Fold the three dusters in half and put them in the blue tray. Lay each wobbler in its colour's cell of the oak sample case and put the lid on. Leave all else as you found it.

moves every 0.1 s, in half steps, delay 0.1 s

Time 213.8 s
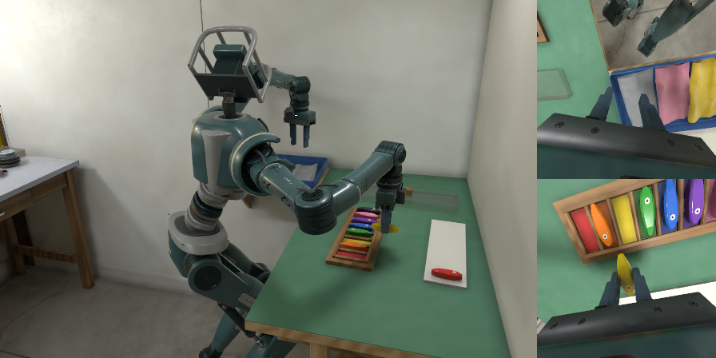C521 R576644524501600499537500593022e524606471 L527619642500600500425501566045e489565707

R439510542
R455520534503498501500
R473532519
R489536506
R498530501
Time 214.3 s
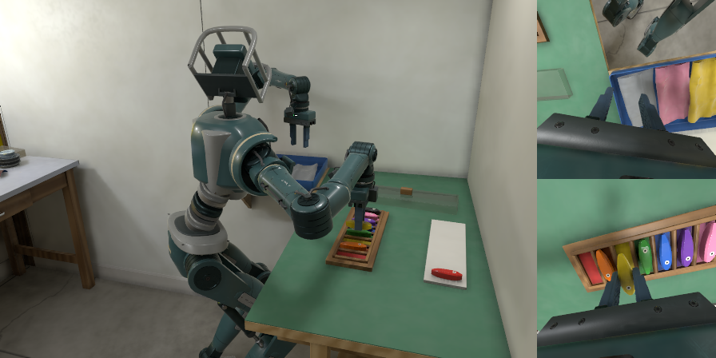C521 R562649533500600500536500593022e521608470 L527619642501600500425501566045e489565707

R500520500500498500500
R500510500
hold
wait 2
R500502500
R500506500
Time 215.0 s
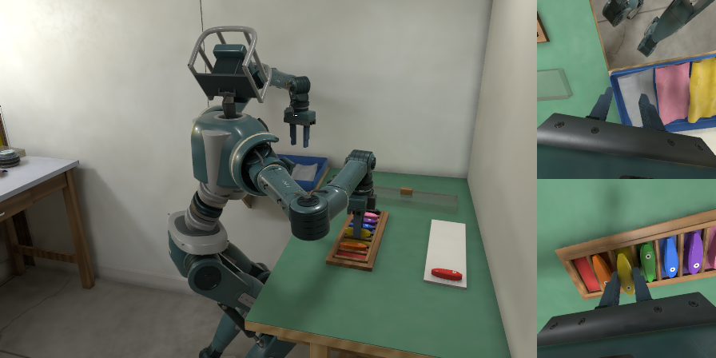C521 R562653533500600500535500594022e521608470 L527619642501600500425501566045e489565707

R498510501
R498510501
R500510500
R500510500
R500508500
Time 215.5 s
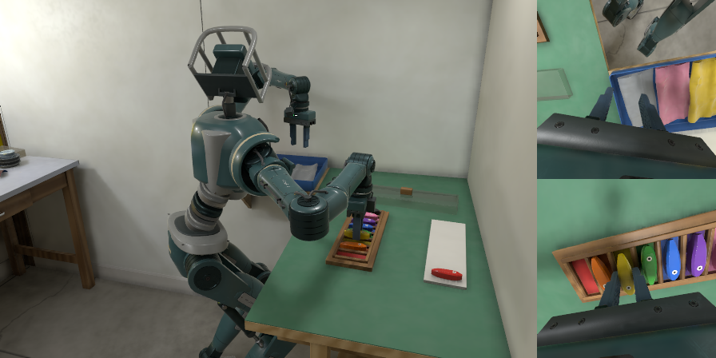C521 R561656533500600500535500594022e520609470 L527619642501600500425501566045e489565707

R500508500
R500508500
hold
hold
hold
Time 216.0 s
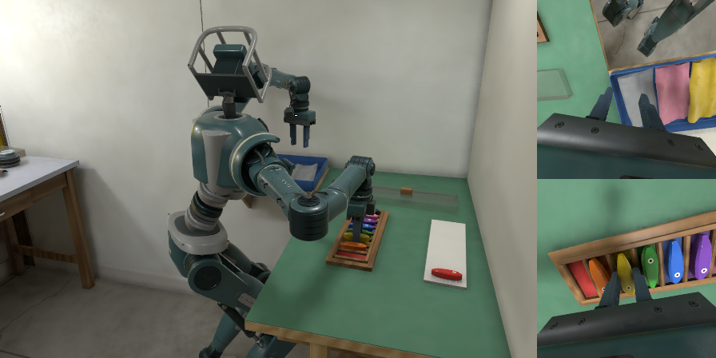C521 R561658533500600500535500594022e520609470 L527619642501600500425501566045e489565707

R500500500500502500507
R500498500
R500498500500500500500
hold
hold
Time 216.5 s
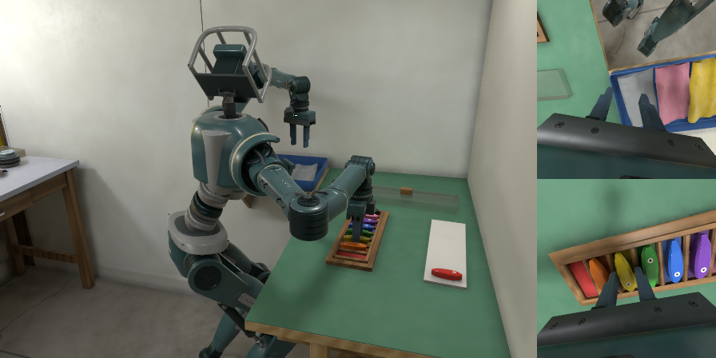C521 R561657533500600500536500593029e520609470 L527619642501600500425501566045e489565707

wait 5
R500490500
R500478500
R502466499
R507458495
R522460479
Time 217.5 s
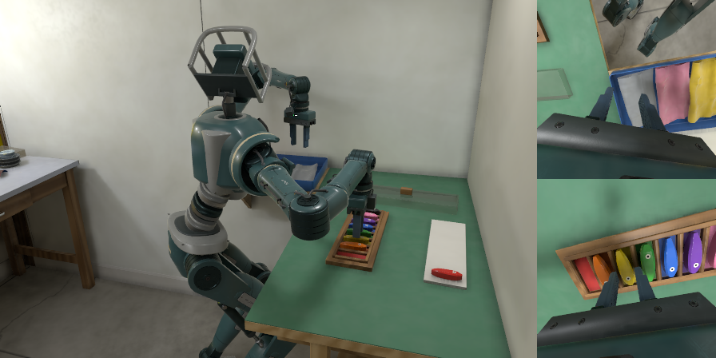C521 R562652533500600500536500593029e520608470 L527619642501600500425501566045e489565707

R539468462
R557482447498502501500
R568494436
R571500433
R571500433500502500500
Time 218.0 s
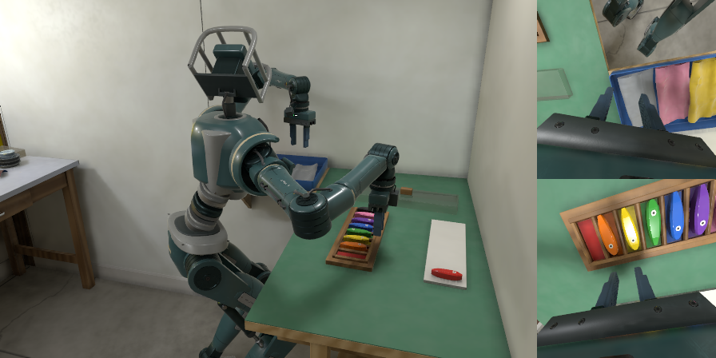C521 R575646521500600500537500593029e521608470 L527619642501600500425501566045e489565707

R573500432
R572500430
R573500432
R573502432499502498500
R575502432
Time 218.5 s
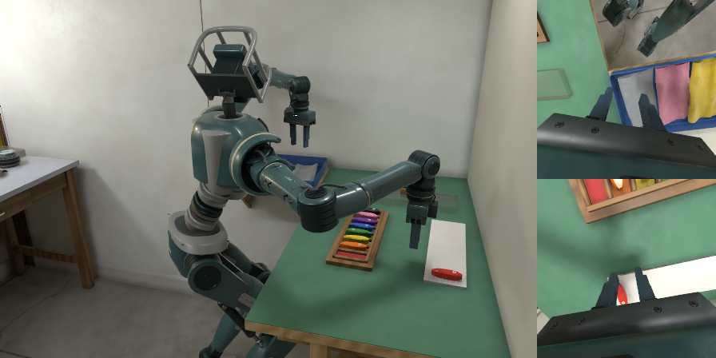C521 R595646502500600500538500593029e525605472 L527619642501600500425501566045e489565707

R572504435
R558512449
R540522464498502501500
R523526481e514490510 Le500500500
R508522493e503494503
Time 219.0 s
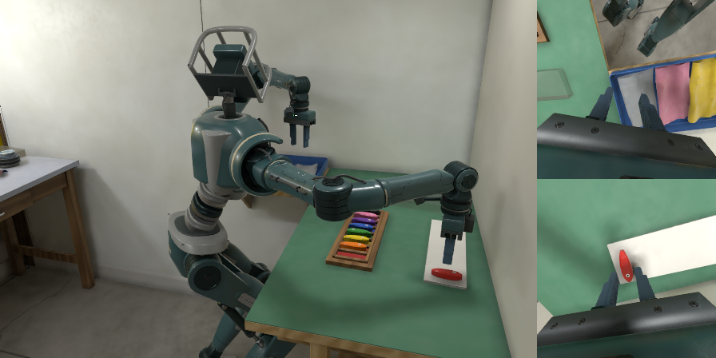C521 R609649489499600500540500592029e535601477 L527619642501600500425501566045e489565707

R502510499
hold
R498502501
hold
R500502500
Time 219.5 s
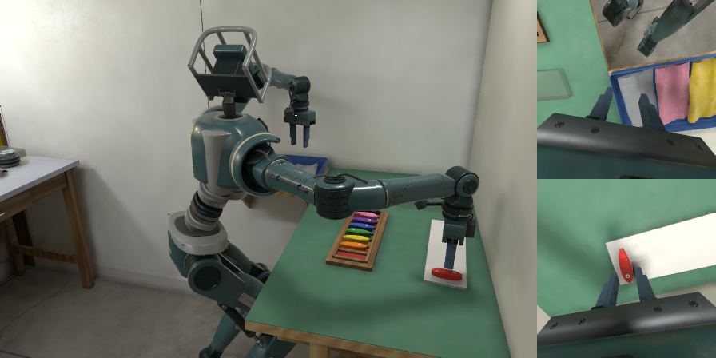C521 R610651488500600499540501592029e535600477 L527619642501600500425501566045e489565707

R500504500
R500508500
R500510500502500499500
R500512500
R500510500
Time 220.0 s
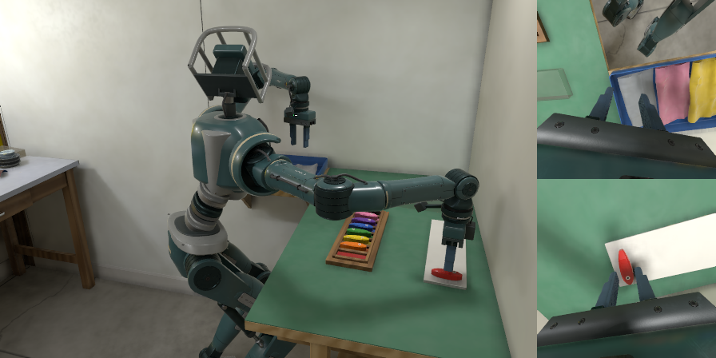C521 R610653488500600500540500592029e535600477 L527619642501600500425501566045e489565707

R500510500
R500510500
R500510500
R500510500
R500510500
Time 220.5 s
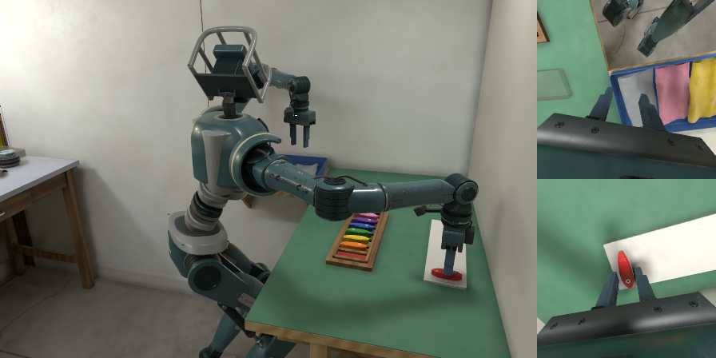C521 R610656488500600500540500592029e535601477 L527619642501600500425501566045e489565707

R500510500
R500510500
R500510500
R500512500
R500512500
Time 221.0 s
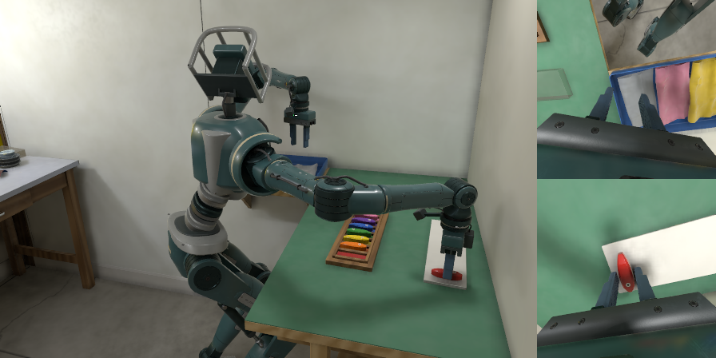C521 R610659488500600500540500592029e535601477 L527619642501600500425501566045e489565707

R500510500
hold
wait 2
R500500500500498500497
hold
R500500500500500500497
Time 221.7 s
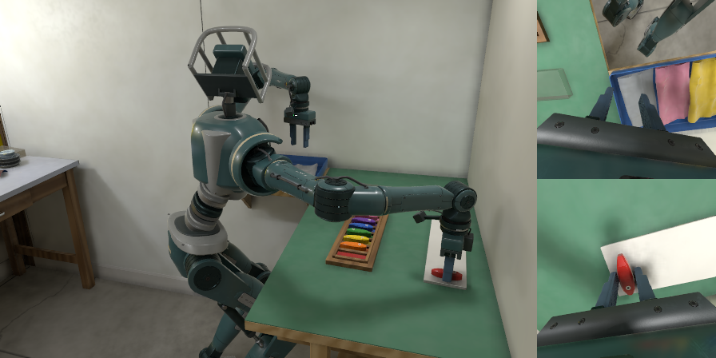C521 R610660488500600500539500592028e535601477 L527619642501600500425501566045e489565707

R500500500500500500497
hold
R500500500500500500497
hold
R500500500500500500497
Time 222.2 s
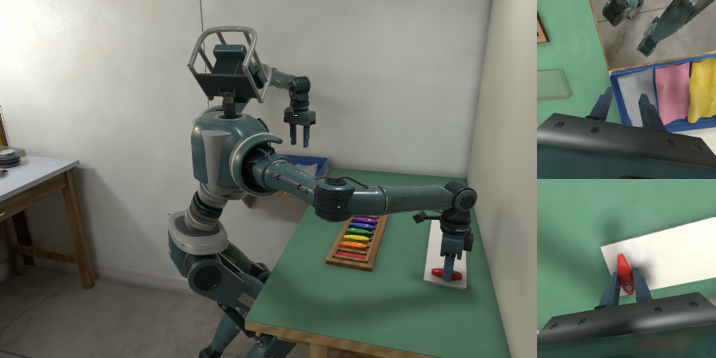C521 R610660488500600500539500592022e535601477 L527619642501600500425501566045e489565707

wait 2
R500490500
R500476500
R500462500
R498454501
R494452502
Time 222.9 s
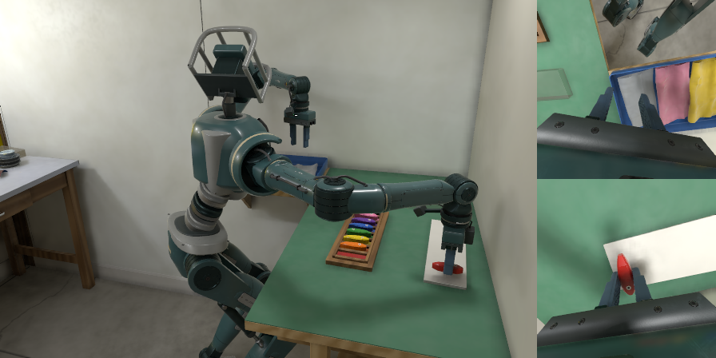C521 R610654488500600500539500592022e535601477 L527619642500600500425501566045e489565707

R484454508
R458466520
R431476532
R417488540
R413496541500498500500
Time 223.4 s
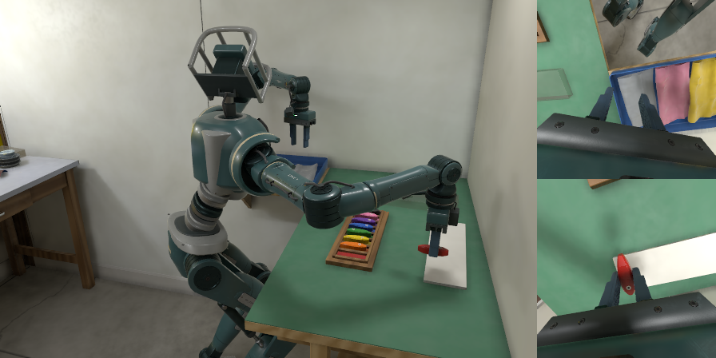C521 R599645493500600500539500592022e529603473 L527619642500600500425501566045e489565707

R413500541500498500500e444542482
R411498542
R412498544
R411500542501498502500e446514488
R411500542e447498490
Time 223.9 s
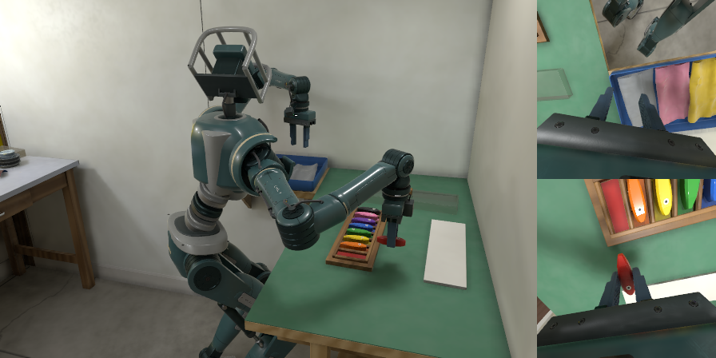C521 R573645506501600500537500593022e511614468 L527619642500600500425501566045e489566707

R413500541501498502500e448490492
R422508538e450486493
R435518533e452484492
R461530521501498502500
R484534508
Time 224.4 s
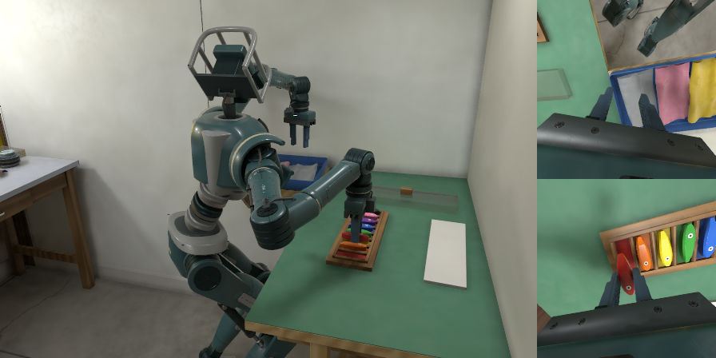C521 R555647514501600500536500593022e500611466 L527619642500600500425501566045e489566707

R496532501
R498524501
hold
R500504500
hold
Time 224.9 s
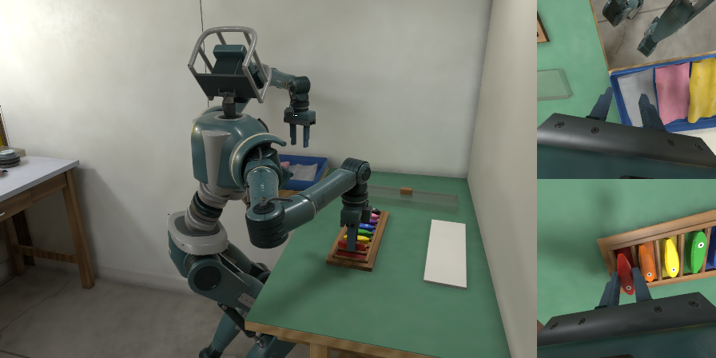C521 R554653515500600500535500593022e497610466 L527619642501600500425501566045e489565707

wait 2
R500504500
R501508502
R500510500
R500508500498500501500
R500508500
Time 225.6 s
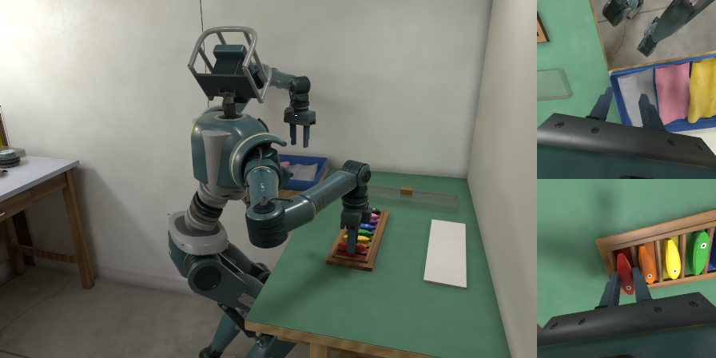C521 R554655515500600500536500593022e497610466 L527619642501600500425501566045e489565707

R501510502
R500510500
R500508500
R500506500
R500502500
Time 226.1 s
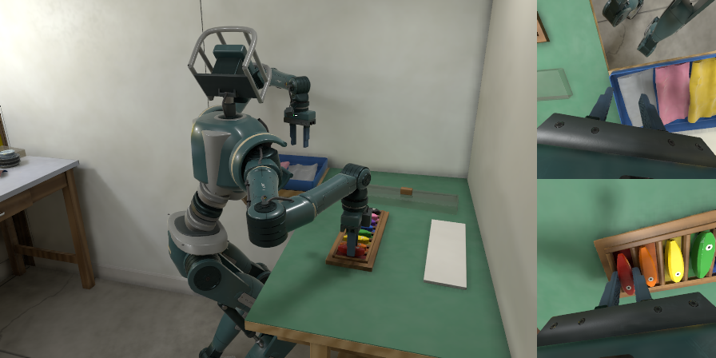C521 R554657515500600500536500593022e497610466 L527619642501600500425501566045e489565707

hold
hold
R500500500500500500507
R500498500
hold
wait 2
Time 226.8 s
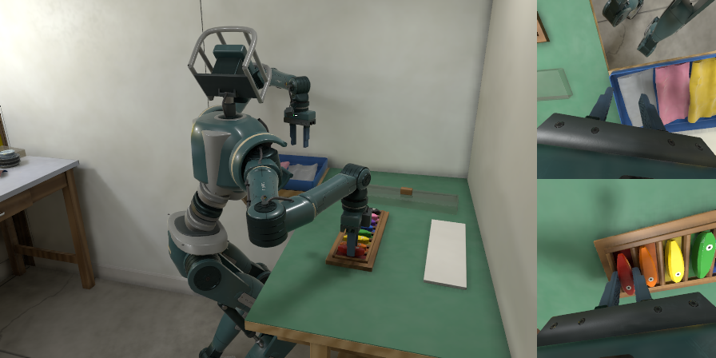C521 R554657515500600500536500593025e497610466 L527619642501600500425501566045e489565707

hold
hold
hold
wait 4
R500490500
R500478500
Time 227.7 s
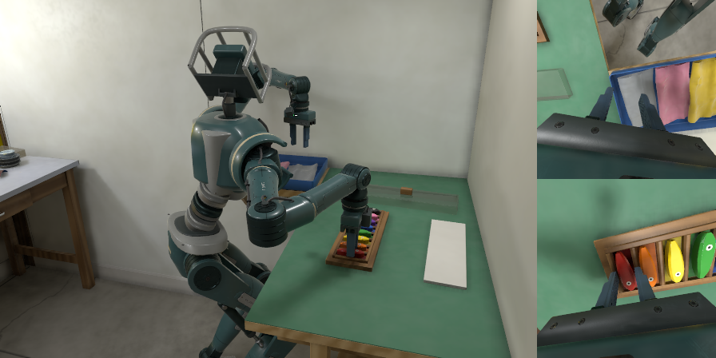C521 R554657515500600500536500593029e497610466 L527619642501600500425501566045e489565707

R500464500
R501456502
R505454507
R510456515500504500504
R520462535500514500500
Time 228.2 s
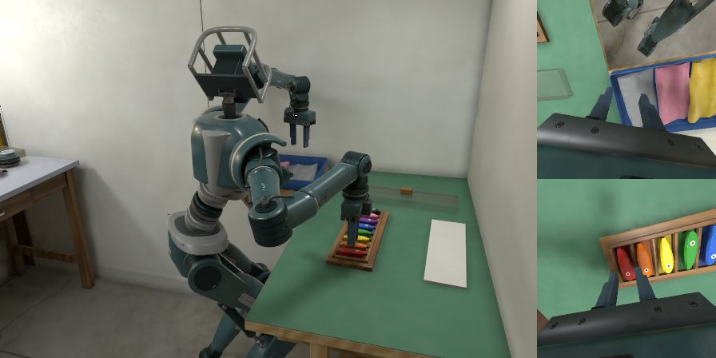C521 R555648515500600500536500593029e500609466 L527619642501600500425501566045e489565707

R531468555499526498507
R542476572501532497500
R548482582502534499504
R550486588502534499500
R550486588502536499504
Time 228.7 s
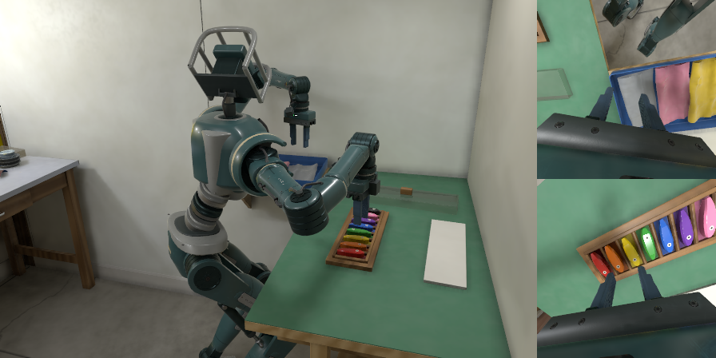C521 R563640531500600500556500583040e522604470 L527619642501600500425501566045e489565707

R549486586502536499500
R549486586502536499504
R549486586502534499500e581476568
R549486586502534499503e570470568
R550490582501536497500e563476571
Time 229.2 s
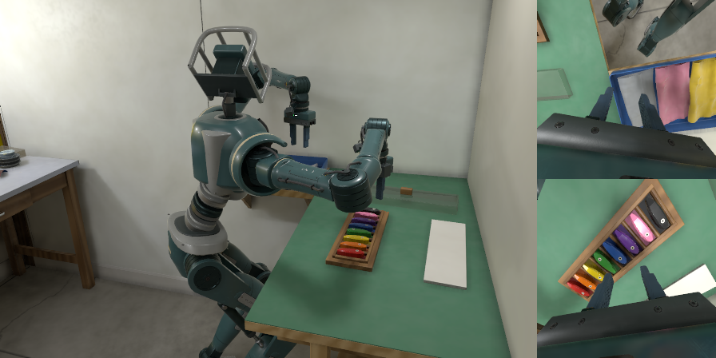C521 R576636554500600500580500561048e548598486 L527619642501600500425501566045e489565707

R551494575499536498500
R551500568500536500500
R550502567502536499503
R552504564502536499500
R552504564502536499500
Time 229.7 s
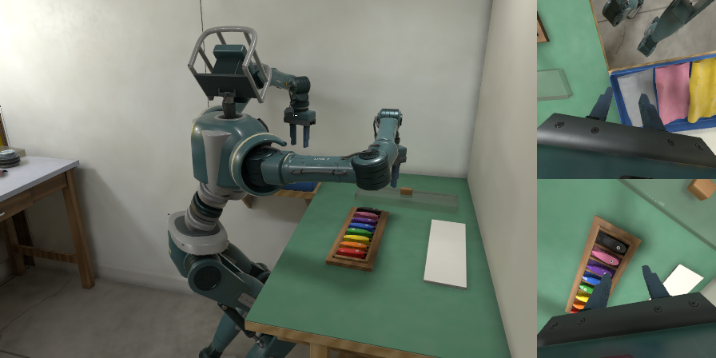C521 R590634575500600500595500531054e562594505 L527619642501600500425501566045e489565707

R552504564499536498500
R552504564499536498503
R552504564502536499500
R552504564502538499500
R551504562500538500500
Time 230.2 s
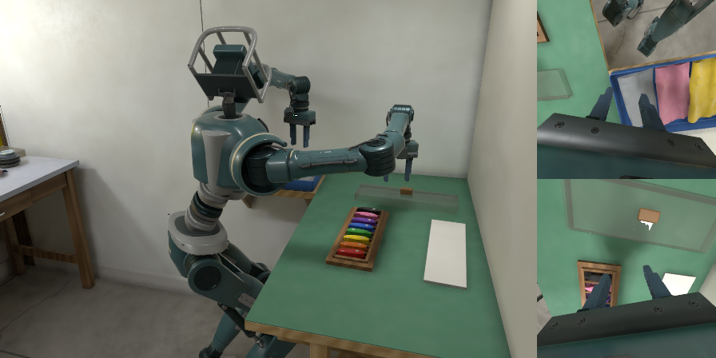C521 R605635594500600500600500493057e571592530 L527619642501600500425501566045e489565707

R549506563500536500503
R544508556499534498500
R538512545499532498500
R529522532500520500500
R518530521
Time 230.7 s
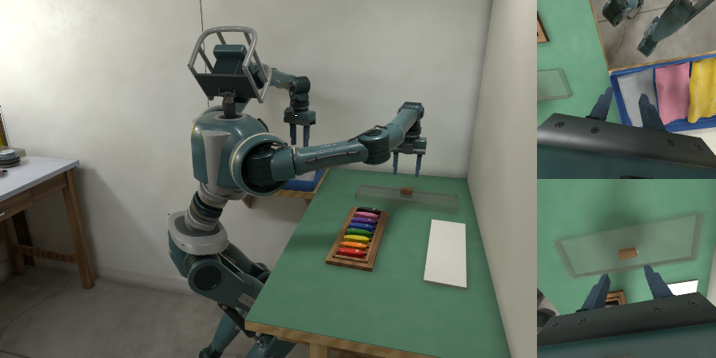C521 R616637607500600500593500464060e572593547 L527619642501600500425501566045e489565707

R508528510
R501524504501500497500
R500514500
hold
hold
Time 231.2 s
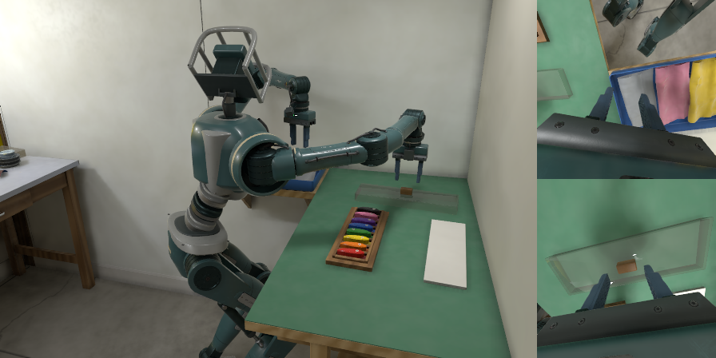C521 R619643610501600500592500461060e572596551 L527619642501600500425501566045e489565707

hold
R500504500
R500512500498500501497
R501520497
R499524498501500502500
R499520498
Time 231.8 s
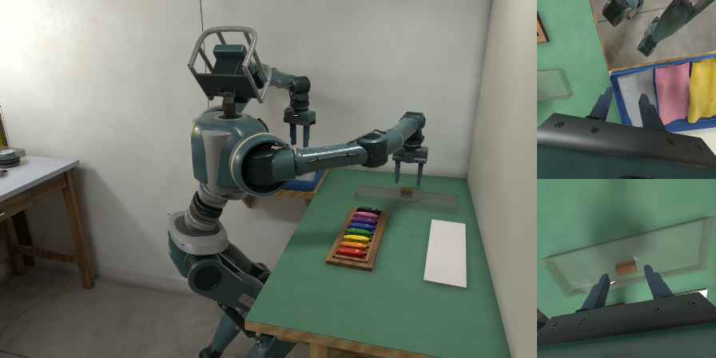C521 R619647610500600500592500461060e572597551 L527619642501600500425501566045e489565707

R499514498
R500508500
R500504500
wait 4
R500502500
R500506500
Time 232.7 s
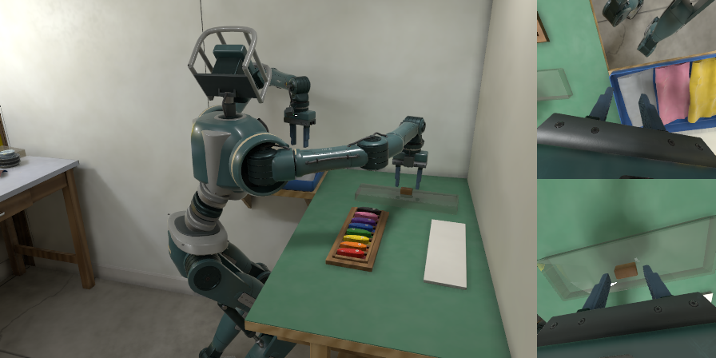C521 R619649610500600500592500461057e572599550 L527619642501600500425501566045e489565707

R500510500
R500512500
R500512500
R500510500
R500510500
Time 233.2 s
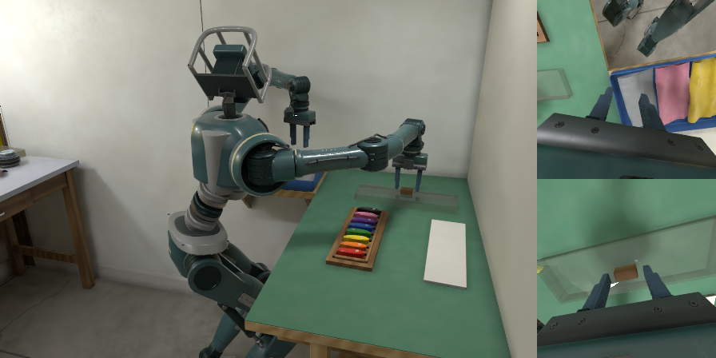C521 R619651610500600500592500461057e573600550 L527619642501600500425501566045e489565707

R500510500
R500510500
R499510498497502499500
R499508498
R500504500500500500500
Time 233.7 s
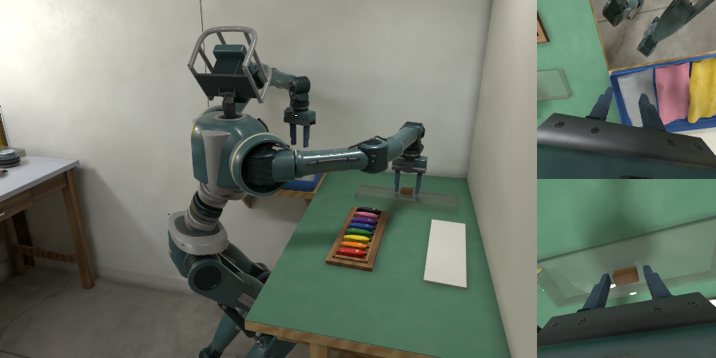C521 R619654610500600499592500460057e573601550 L527619642501600500425501566045e489565707

hold
hold
R500500500500500500493
hold
R500500500500500500493
R500500500500500500493
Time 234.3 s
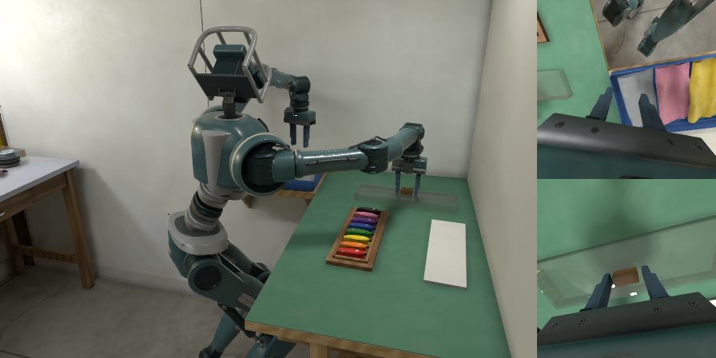C521 R619654610500600500592500461050e573601550 L527619642501600500425501566045e489565707

hold
R500500500500500500493
hold
R502500499500500500493
hold
R500500500500500500493
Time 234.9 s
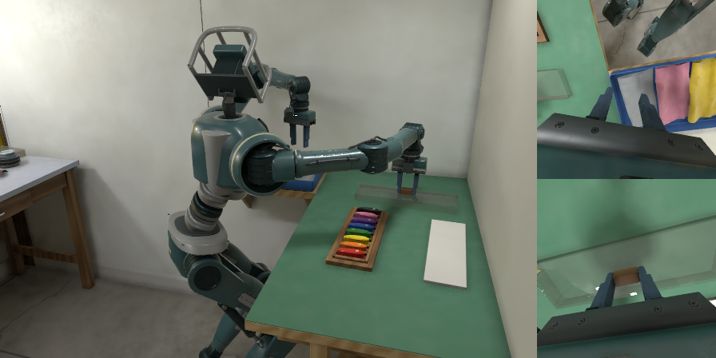C521 R619654610500600500592500461039e573601550 L527619642501600500425501566045e489565707

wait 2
R500494500
R500484500
R500470500
R501462502
R501460502
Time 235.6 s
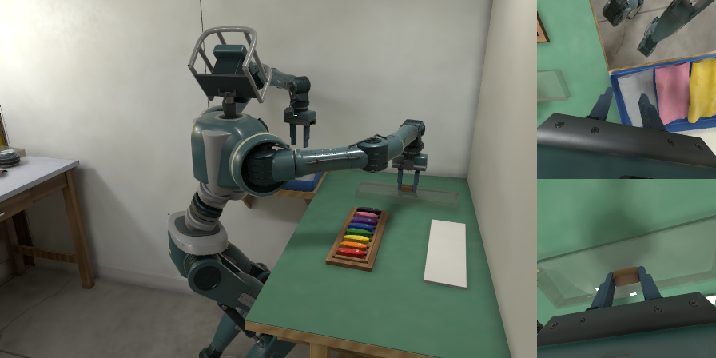C521 R619651610500600499592500461039e573600550 L527619642500600500425501566045e489565707

R498462501
R497462497
R493464494502498499500
R488470485500490500500e497480474
R482478479500480500500
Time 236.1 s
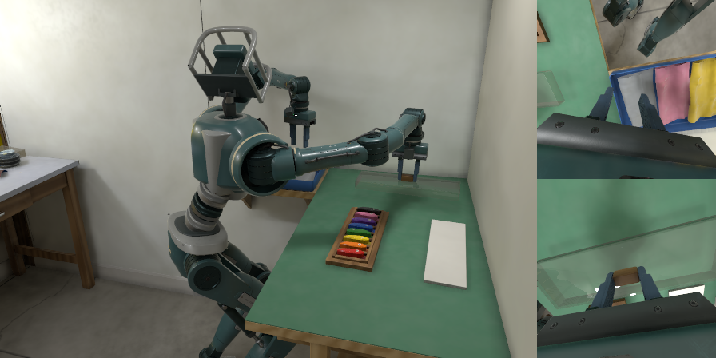C521 R618641609500600500592500462039e572595549 L527619642500600500425501566045e489565707

R475486473500474500500
R473492467500474500500
R472496466500474500500
R470498466500472500500
R468498467501472502500
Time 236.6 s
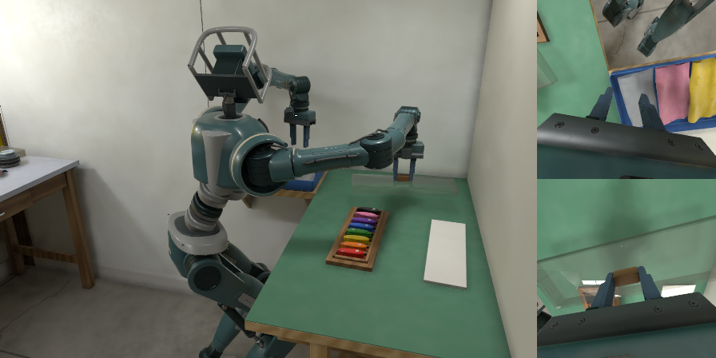C521 R610639600501600500599499488039e572593535 L527619642500600499425501566045e489566707

R470496466501474502500
R470496466500474500500
R470498464500472500500
R470498464500472500500
R470498466500474500500
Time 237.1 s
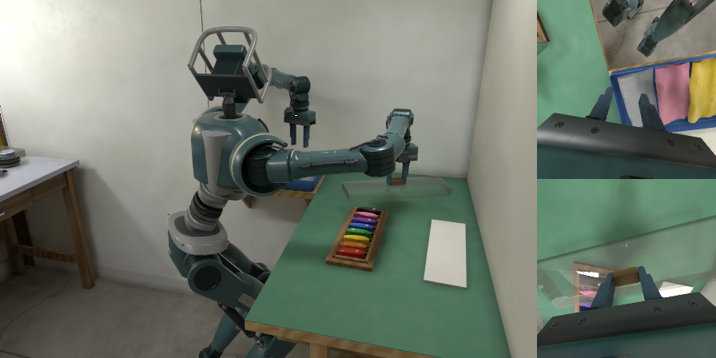C521 R602639591500600500599500514039e569594522 L527619642500600499425501566045e489566707

R468496467500474500500
R468496467498474501500
R470498464498472501500
R470498466501472502500
R470498466501474502500
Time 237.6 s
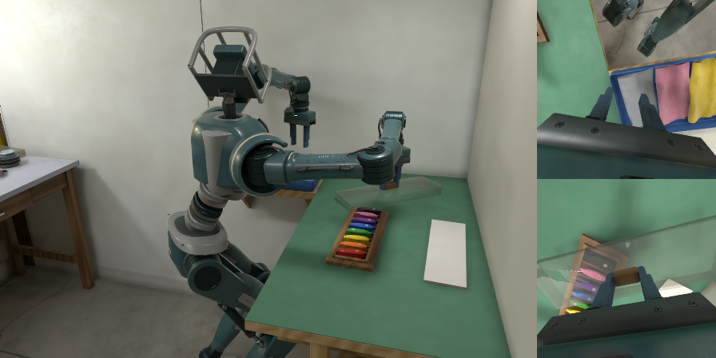C521 R594638582501600500593500536039e566595514 L527619642500600499425501566045e489566707

R470498466500474500500
R470498466500474500500
R470496464500472500500
R470496464500472500500e479500465
R470498466498474501500e476494464
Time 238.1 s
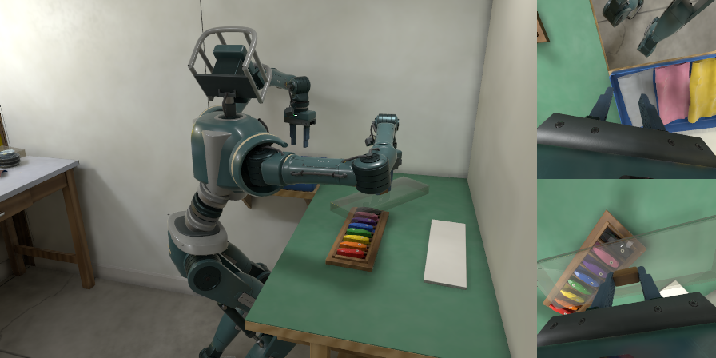C521 R586638572500600500579499561039e560596501 L527619642500600500425501566045e489565707

R468498467498474501500e477500466
R468498467500474500500e477508468
R470498466500474500500e474506465
R470498466500472500500e473506467
R470496466500472500500e471504468
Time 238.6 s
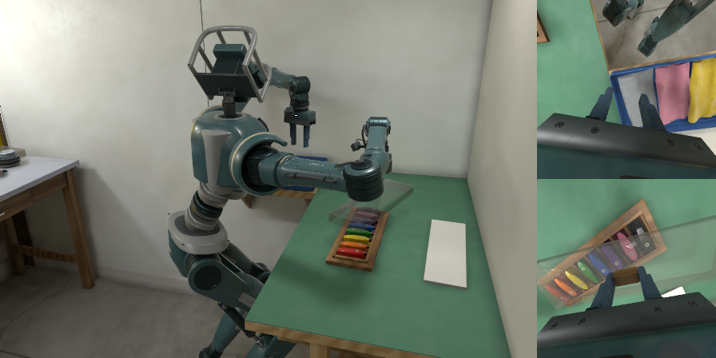C521 R578638564500600500563500577039e555597494 L527619642500600500425501566045e489565707

R470496466498474501500
R470498466498474501500
R472500466501474502500
R475504469501476502500
R479506474500482500500
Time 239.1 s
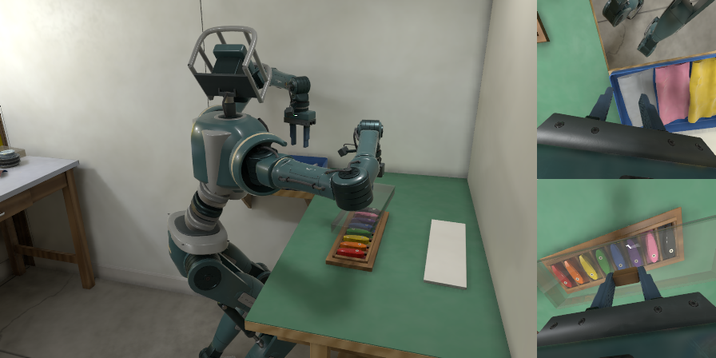C521 R570638554500600501540500592039e545599484 L527619642501600500425501566045e489565707

R485510478498490501500
R488514479
R491518482
R494518483
R497514486
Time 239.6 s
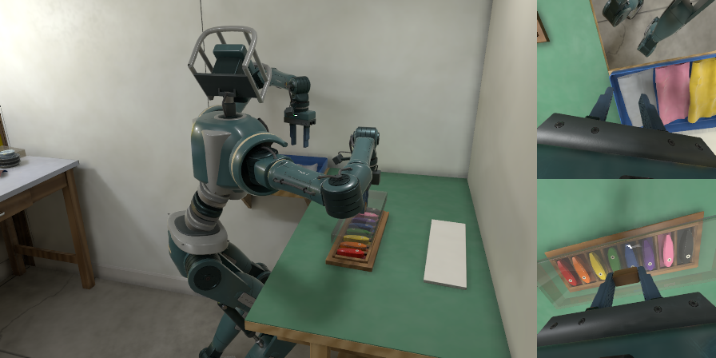C521 R567643548500600500536500593039e539601479 L527619642500600500425501566045e489565707

R499510492
R499506496
hold
R500498500
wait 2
R500500500
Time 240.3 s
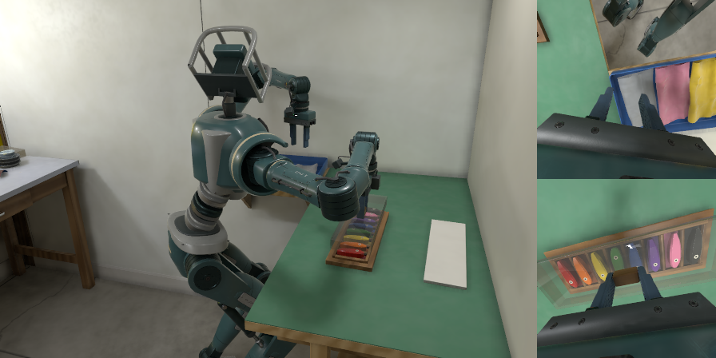C521 R567644547500600500536500593039e538601478 L527619642500600500425501566045e489565707

R500502500
R498506501
R498506501499500498500
R498506501
R498506501
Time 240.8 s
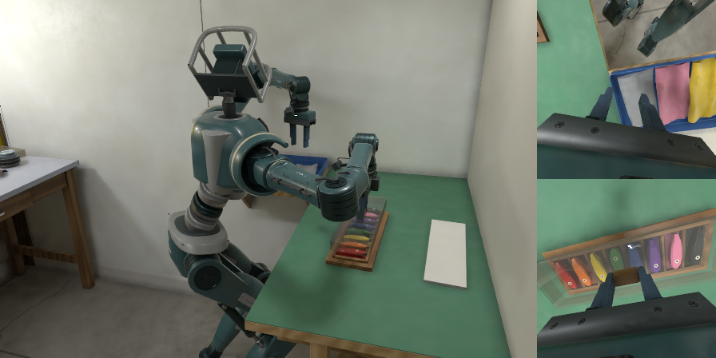C521 R566646547500600500536500593039e537602478 L527619642500600500425501566045e489565707

R500506500
R500506500
R500506500
R500506500
R500506500
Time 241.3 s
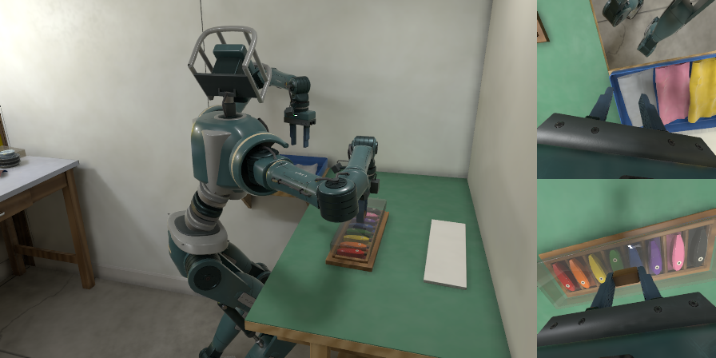C521 R566648547500600500536500593039e537602478 L527619642500600500425501566045e489565707

R500506500
R498506501
R498506501
R500506500
R500506500
